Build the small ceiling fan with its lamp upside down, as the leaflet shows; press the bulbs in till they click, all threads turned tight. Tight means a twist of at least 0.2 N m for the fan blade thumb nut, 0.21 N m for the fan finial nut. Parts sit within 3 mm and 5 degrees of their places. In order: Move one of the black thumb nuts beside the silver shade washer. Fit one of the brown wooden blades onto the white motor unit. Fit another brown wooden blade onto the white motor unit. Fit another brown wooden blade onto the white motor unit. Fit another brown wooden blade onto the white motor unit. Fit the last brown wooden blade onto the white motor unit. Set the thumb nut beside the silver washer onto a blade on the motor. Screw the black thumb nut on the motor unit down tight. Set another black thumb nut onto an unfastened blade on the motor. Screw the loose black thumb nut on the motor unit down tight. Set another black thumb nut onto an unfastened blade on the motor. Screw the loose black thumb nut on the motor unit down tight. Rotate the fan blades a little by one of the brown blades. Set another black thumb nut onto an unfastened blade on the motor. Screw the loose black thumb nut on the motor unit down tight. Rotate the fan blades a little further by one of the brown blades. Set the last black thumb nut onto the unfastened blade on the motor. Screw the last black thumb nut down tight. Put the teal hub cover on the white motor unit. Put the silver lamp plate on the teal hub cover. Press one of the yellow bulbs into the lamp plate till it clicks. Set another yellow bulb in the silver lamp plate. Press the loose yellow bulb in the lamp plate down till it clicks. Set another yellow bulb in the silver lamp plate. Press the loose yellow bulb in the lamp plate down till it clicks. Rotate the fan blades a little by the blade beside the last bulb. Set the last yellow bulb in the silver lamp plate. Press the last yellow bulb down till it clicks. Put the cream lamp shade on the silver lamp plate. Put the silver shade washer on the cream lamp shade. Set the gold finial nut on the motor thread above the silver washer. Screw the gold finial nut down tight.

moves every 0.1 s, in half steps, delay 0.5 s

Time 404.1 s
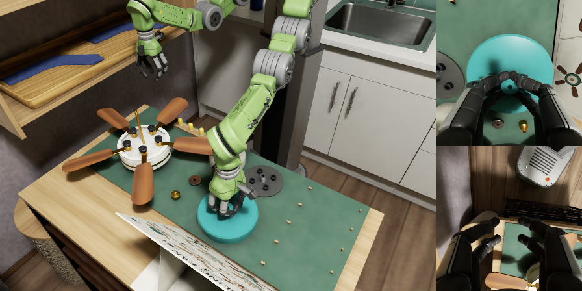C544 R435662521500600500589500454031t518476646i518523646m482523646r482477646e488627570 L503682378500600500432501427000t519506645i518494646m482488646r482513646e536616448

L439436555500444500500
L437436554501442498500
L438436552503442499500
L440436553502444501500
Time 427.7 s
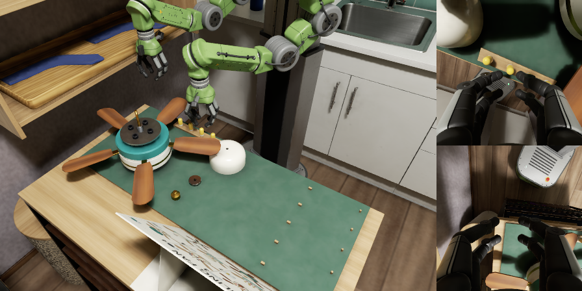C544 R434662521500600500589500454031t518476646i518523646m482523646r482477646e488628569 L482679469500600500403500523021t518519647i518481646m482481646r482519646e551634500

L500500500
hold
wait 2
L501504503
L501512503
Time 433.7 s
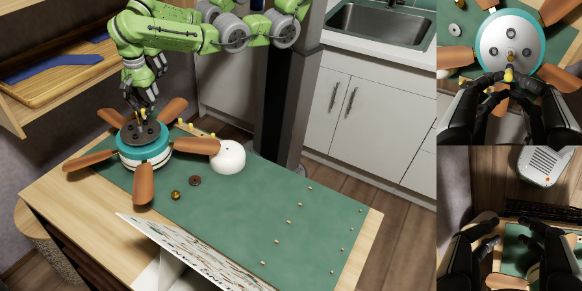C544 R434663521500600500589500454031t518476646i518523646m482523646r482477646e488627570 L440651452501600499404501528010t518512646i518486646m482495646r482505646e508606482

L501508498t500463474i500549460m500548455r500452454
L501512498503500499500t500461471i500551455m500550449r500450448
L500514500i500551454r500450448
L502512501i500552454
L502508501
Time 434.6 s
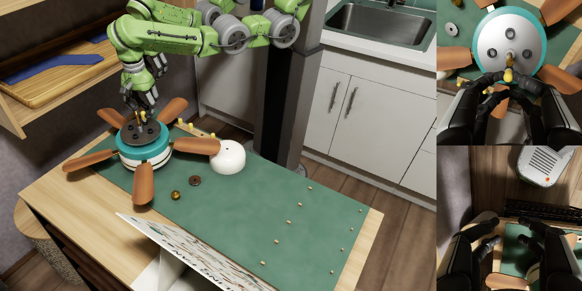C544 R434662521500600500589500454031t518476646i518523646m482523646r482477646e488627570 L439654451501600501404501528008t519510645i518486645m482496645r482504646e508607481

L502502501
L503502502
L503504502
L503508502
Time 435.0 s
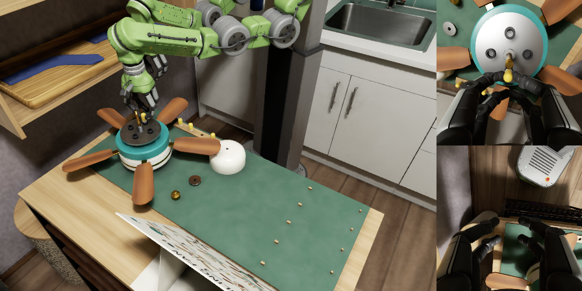C544 R434662521500600500589500454031t518476646i518523646m482523646r482477646e488627570 L439655451501600501404501528008t519510645i518486645m482496645r482504646e508608481

L505514503
L505520503
L505528503
L506536501
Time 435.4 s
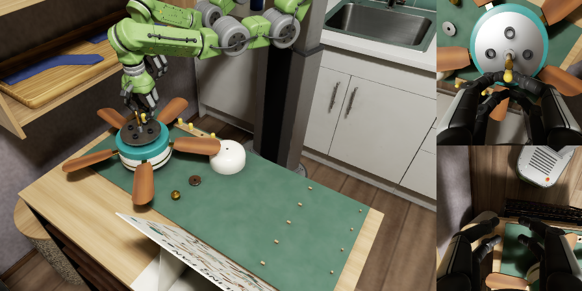C544 R434662521500600500589500454031t518476646i518523646m482523646r482477646e488627570 L439655451501600501404500528008t519510645i518486645m482496645r482504646e508608481

L506540501t500463472i500552456
L506538501
hold
L507538500
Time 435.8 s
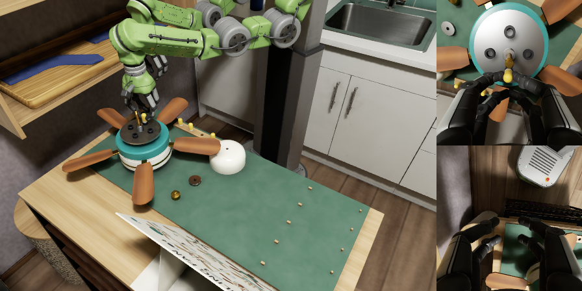C544 R435662522500600500589500454031t518476646i518523646m482523646r482477646e488627570 L439656452500600500404500528008t519510645i518486645m482496645r482504646e508609482

hold
hold
L507528500
L505516499
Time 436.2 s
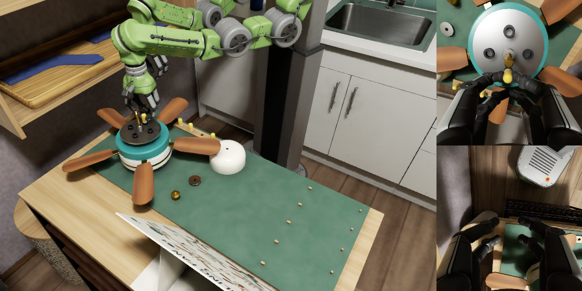C544 R435662522500600500589500454031t518476646i518523646m482523646r482477646e487627569 L439657452499600499404499528007t519509644i518486644m482496645r482504646e508610482

L505504496
L503494495
L503488495
L504486498
hold
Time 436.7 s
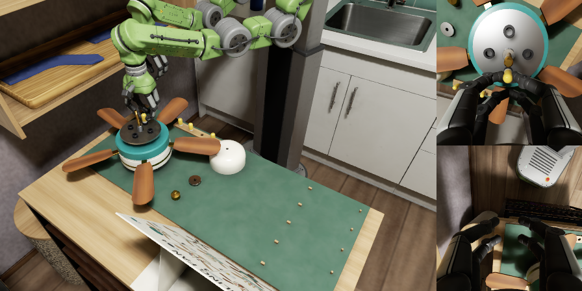C544 R435662522500600500589500454031t518476646i518523646m482523646r482477646e487628569 L439657452499600498404499528007t519509644i518486644m482496645r482504646e508610482

hold
L503498499
L504504500t500470480i500543470m500542465r500457464
L504506500t500489495i500517493m500517491r500482491
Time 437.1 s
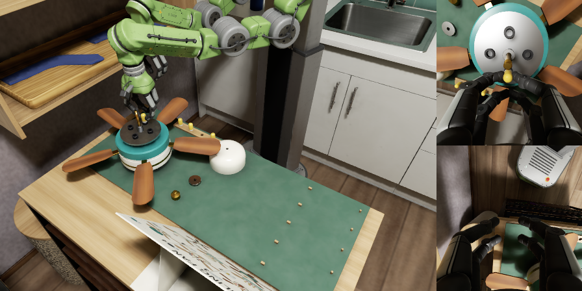C544 R434663521501600500589500454031t518476646i518523646m482523646r482477646e488627569 L439655451501600501404501528008t519510644i518486645m482496645r482504646e508608481

Lt500501500i500500501m500500501r500500501
Lt500501500i500499500m500499500r500501500
Lt500501499i500499500m500499499r500501499
Lt500501500i500498500m500499499r500501499
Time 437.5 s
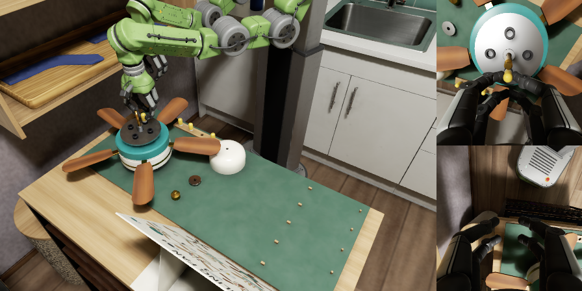C544 R434662521500600500589500454031t518476646i518523646m482523646r482477646e488627570 L439655451501600501404501528008t518510644i518486645m482496645r482504646e508608481

Lt500505500i500495500m500494499r500506499
Lt500508501i500493500m500489500r500511500
Li500495500
Lt500502501i500499501m500493501
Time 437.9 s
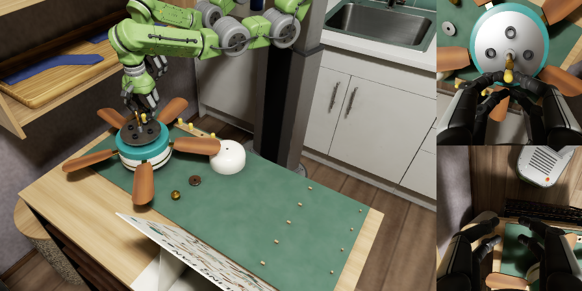C544 R434662521500600500589500454031t518476646i518523646m482523646r482477646e488627570 L439656451501600501404500528013t518513645i518484646m482493647r482507647e508608481

L502496501t500499501i500502501r500503500
L502490501i500504501r500502500
L503480502
L508470507i500502500
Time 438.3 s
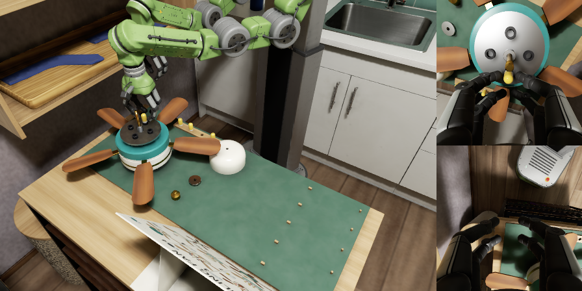C544 R434662521500600500589500454031t518476646i518523646m482523646r482477646e488627570 L439656451501600501404501528024t518519645i518479646m482486646r482514646e508609481

L515468511500498500500
L529478521501492498500
L544494532501482498500
L561518539500464500500
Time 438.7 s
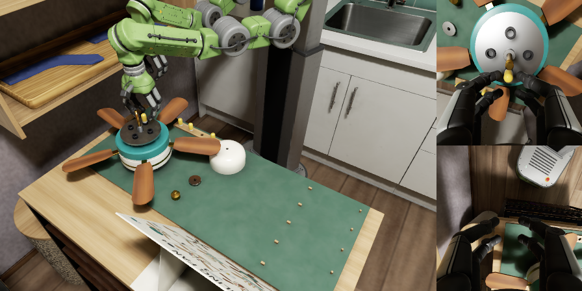C544 R434662521500600500589500454031t518476646i518523646m482523646r482477646e488627570 L439655451501600501404500528024t518519646i518479647m482482646r482518646e508608481

L575540543500446500500
L582552538500428500500
L585554528498414499500
L586556515499410497500
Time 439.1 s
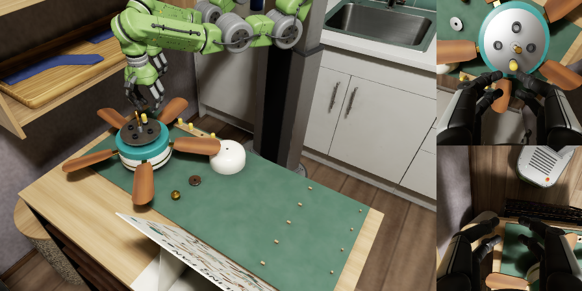C544 R434663521501600500589500454031t518476646i518523646m482523646r482477646e488627570 L443650454501600501403501524022t518519647i518481647m482482647r482519647e510606483

L588558504501412498500
L588558495501422498500
L586556487501438498500
L573552484501460498500
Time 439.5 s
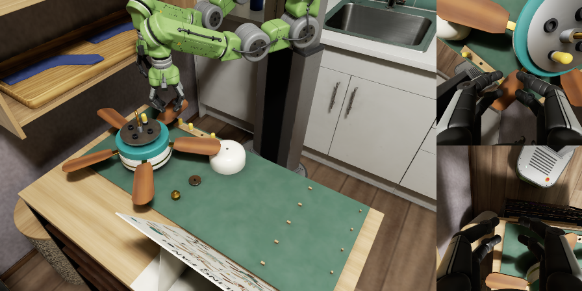C544 R435662521501600500589500454031t518476646i518523646m482523646r482477646e488627570 L459658463499600501402499481022t518519647i518481647m482482647r482519647e525617490

L556544486499478497500
L535532490
L519522495
L508510498500500500500
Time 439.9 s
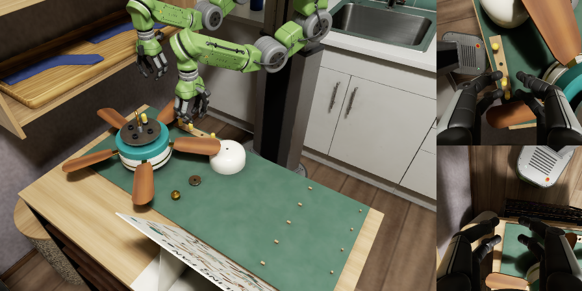C544 R434662521501600500589500454031t518476646i518523646m482523646r482477646e488627569 L477670463499600500430500428022t518519647i518481647m482482647r482519647e541631495

hold
hold
L501504503
L500512504
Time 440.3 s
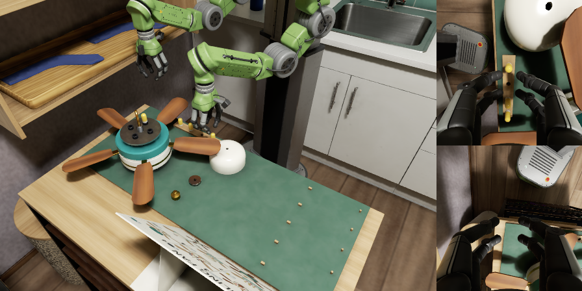C544 R435662521500600500589500454031t518476646i518523646m482523646r482477646e488627569 L487678460500600500442500419022t518519647i518481647m482482647r482519647e550638498

L500522504
L501528503
L501526503
L500520500
